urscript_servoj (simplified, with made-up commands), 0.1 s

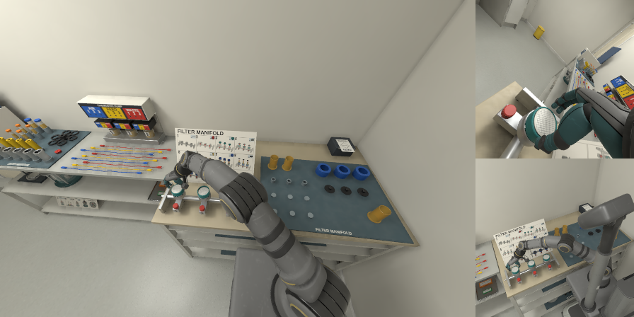R joints -52 51 -7 68 48 38 -70, 392 495 930, 0 2 -100, 5 100 2, 56, tips 12 5 105, 18 73 106, 3 73 105. Torso joints 577. Base. Camera 19 169 1550, 68 8 -73, 11 -99 0
servoj([-0.9158, 0.8928, -0.1156, 1.1892, 0.8336, 0.6702, -1.2236])
rq_move(79)
set_thumb([0.012, 0.005, 0.105])
set_index([0.018, 0.073, 0.106])
set_middle([0.003, 0.073, 0.105])
set_torso([0.577])
set_base([0.000, 0.000, 0.0000])

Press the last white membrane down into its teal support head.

servoj([-0.9166, 0.8947, -0.1172, 1.1840, 0.8321, 0.6730, -1.2202])
rq_move(78)
set_thumb([0.012, 0.004, 0.105])
